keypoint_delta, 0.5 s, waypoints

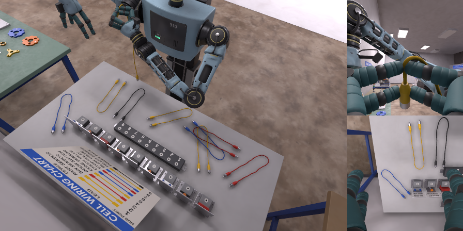R -389 509 773, 0 100 0, 85 0 -52, 112, tips 19 -66 131, 19 66 131, -19 66 131, -19 -66 131. L -224 436 827, -62 -57 54, 66 -1 75, 0, tips 19 6 108, 19 -9 108, -19 -12 108, -19 12 108. Base. Camera 930, 5 84 54, 100 -6 0

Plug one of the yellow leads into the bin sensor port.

R500500500 L624518367531476502537460491t500490492i500516487m500515489r500485488 B500500500
